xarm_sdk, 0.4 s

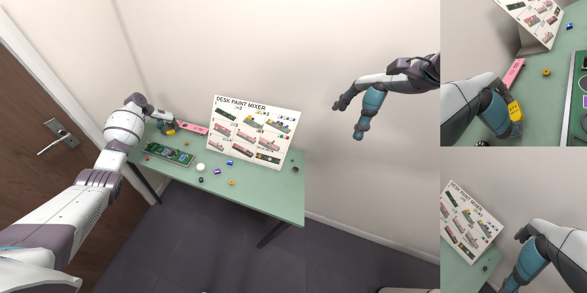R 616 -318 371, 0 0 -100, 100 0 0, 119, tips 21 -14 152, 30 130 154, 6 130 155. L 834 435 22, 0 1 -100, -59 81 1, 28, tips 21 -24 153, 22 -92 154, 8 -54 90. Base. Head 9 48. Camera 192 12 646, 67 11 -74, 16 -99 0
right.set_servo_cartesian([615.7, -318.4, 370.6, -180.0, 0.2, 90.0])
right.set_gripper_position(850)
right.move_thumb(21.3, -13.6, 151.9)
right.move_index(30.0, 129.6, 153.6)
right.move_middle(5.7, 130.3, 154.5)
left.set_servo_cartesian([834.2, 435.4, 22.3, 179.7, 0.2, -143.7])
left.set_gripper_position(203)
left.move_thumb(21.4, -24.0, 152.7)
left.move_index(21.8, -91.7, 154.0)
left.move_middle(8.4, -53.9, 90.2)
base.move(0.0, 0.0, 0.0)
head.move(9.0, 47.7)

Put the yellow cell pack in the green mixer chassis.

left.set_servo_cartesian([835.1, 435.4, 42.0, 179.7, 0.2, -143.2])
left.set_gripper_position(91)
left.move_thumb(22.4, -41.1, 149.7)
left.move_index(23.8, -74.4, 151.0)
left.move_middle(8.4, -53.8, 84.1)
base.move(0.1, 0.2, 0.0)
head.move(8.9, 47.7)
